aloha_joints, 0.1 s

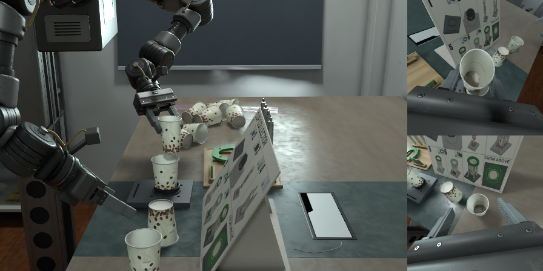R joints 23 97 -118 82 54 33 -101, 217 -670 186, 65 36 -67, 50 -87 2, 92. L joints 78 -23 -133 106 -2 -65 -65, 307 -247 199, 41 -73 -55, -87 -49 0, 54. Torso joints 844. Base. Camera 352 -1556 625, 4 94 -33, 100 -4 -1
[1.370, -0.403, -2.314, 1.844, -0.033, -1.133, -1.128, 0.50, 0.399, 1.694, -2.060, 1.423, 0.943, 0.570, -1.770, 0.84, 0.844, 0.000, 0.000, 0.000]

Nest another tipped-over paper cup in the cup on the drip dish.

[1.310, -0.420, -2.430, 1.791, 0.354, -1.089, -1.449, 0.48, 0.400, 1.693, -2.063, 1.422, 0.944, 0.569, -1.770, 0.84, 0.845, 0.000, 0.000, 0.000]
